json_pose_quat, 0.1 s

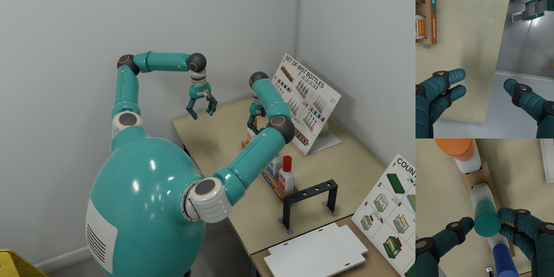R 553 50 968, 5 -3 -100, 83 -55 6, 30, tips 0 -22 146, 12 25 147, -12 25 147. L 403 242 1032, 0 0 -100, -98 20 0, 47, tips 0 33 146, 12 -32 146, -12 -31 147. Base. Camera -435 -943 2078, 45 63 -63, 77 -63 -8
{"right": {"position": [0.553, 0.050, 0.968], "rotation": [0.024, 0.881, 0.472, 0.015], "gripper": 0.030, "thumb": [0.000, -0.022, 0.146], "index": [0.012, 0.025, 0.147], "middle": [-0.012, 0.025, 0.147]}, "left": {"position": [0.403, 0.242, 1.032], "rotation": [0.001, -0.632, 0.775, -0.001], "gripper": 0.047, "thumb": [0.000, 0.033, 0.146], "index": [0.012, -0.032, 0.146], "middle": [-0.012, -0.031, 0.147]}, "base": [0.000, 0.000, 0.000]}

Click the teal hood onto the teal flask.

{"right": {"position": [0.552, 0.048, 0.992], "gripper": 0.048, "thumb": [0.000, -0.033, 0.146], "index": [0.012, 0.033, 0.147], "middle": [-0.012, 0.033, 0.147]}, "left": {"position": [0.403, 0.242, 1.031], "middle": [-0.012, -0.032, 0.147]}}
